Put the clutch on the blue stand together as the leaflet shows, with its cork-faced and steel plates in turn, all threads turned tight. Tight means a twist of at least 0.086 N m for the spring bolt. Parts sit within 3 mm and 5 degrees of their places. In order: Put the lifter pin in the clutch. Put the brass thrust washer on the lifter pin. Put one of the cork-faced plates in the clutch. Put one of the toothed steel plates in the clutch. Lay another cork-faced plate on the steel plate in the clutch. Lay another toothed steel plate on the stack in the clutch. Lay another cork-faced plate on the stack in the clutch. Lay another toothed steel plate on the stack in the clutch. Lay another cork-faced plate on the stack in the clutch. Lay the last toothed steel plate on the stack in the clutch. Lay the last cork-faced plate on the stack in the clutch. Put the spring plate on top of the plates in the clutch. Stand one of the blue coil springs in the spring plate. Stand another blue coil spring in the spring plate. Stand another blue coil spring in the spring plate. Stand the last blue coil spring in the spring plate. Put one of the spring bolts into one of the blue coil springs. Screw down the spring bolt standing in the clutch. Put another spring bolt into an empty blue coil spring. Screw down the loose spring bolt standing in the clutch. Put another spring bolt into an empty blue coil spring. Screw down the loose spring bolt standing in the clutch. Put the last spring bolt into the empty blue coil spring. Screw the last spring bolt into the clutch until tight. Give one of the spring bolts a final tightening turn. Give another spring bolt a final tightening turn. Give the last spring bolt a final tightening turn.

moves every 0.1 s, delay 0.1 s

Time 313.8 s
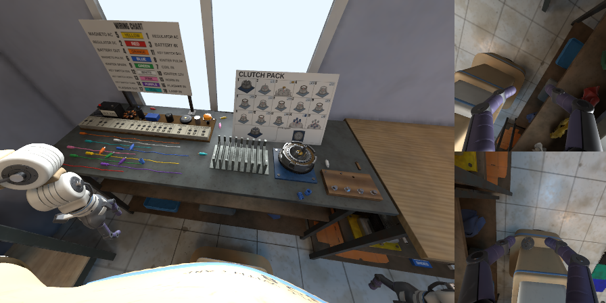C549 R623664239500600500495500400050t500466646i500533647e645547218 L410634288500600500463500593050t500534646i500467647e366544269 E508549

R499520499e500522501 L499520499500499500500e500523500
R500521500e500523501 L500522499e500525500
R500521499e500522501 L500521499e500524500
R500520499e500521501 L500520499e500523500
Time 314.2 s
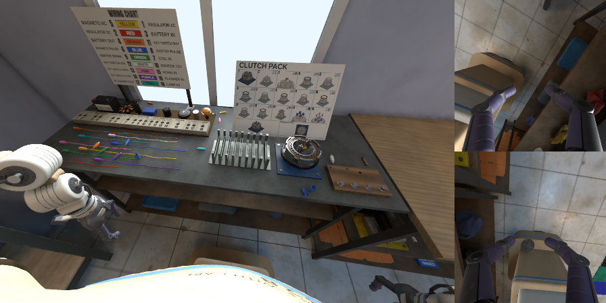C549 R622664238500600500495500400050t500466646i500533647e645547217 L410634287500600500462500592050t500534646i500467647e366545268 E508549

R500518499e500519500 L500518499e500521500
R500516499e500518500 L500517499e500520500
R500516499e500518501 L500516500e500519500
R500516500e500518501 L500516499e500518500
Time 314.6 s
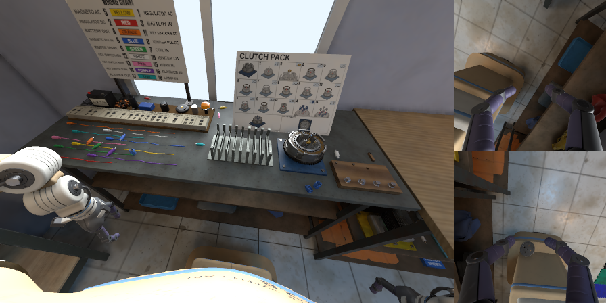C549 R622664236500600500495500400050t500466646i500533647e645547216 L410634286500600500462500592050t500534646i500467647e366546266 E508549

R499516500e500518501 L500516499e500518500
R499515499e500516501 L500515500e499518500
R500513500e501514501 L499513500e499517500
R500508500e501511500 L499509499e499516499
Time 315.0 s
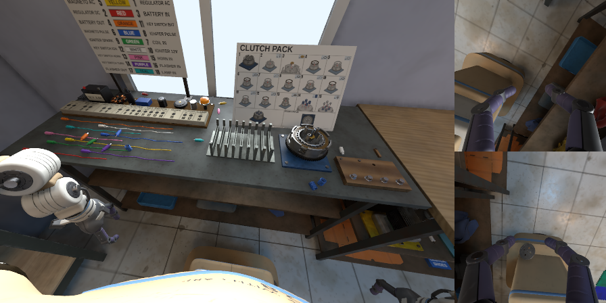C549 R622664236500600500495500400050t500466646i500533647e645546216 L410634285500600500462500592050t500534646i500467647e366545265 E508549

R500503500 Le499510499
hold
L500499500
hold
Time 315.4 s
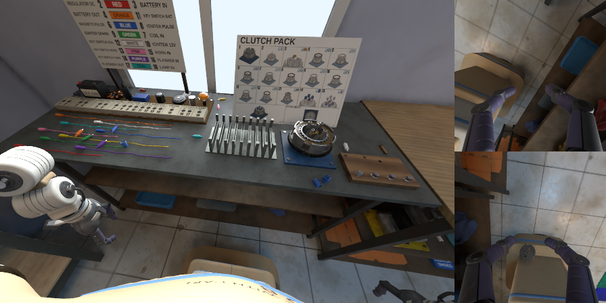C549 R622662235500600500495500400050t500466646i500533647e645544215 L409632284500600500462500592050t500534646i500467647e365544264 E508549

hold
hold
R500501499 L500501499
R500505499e500507500 L500505499e500507499
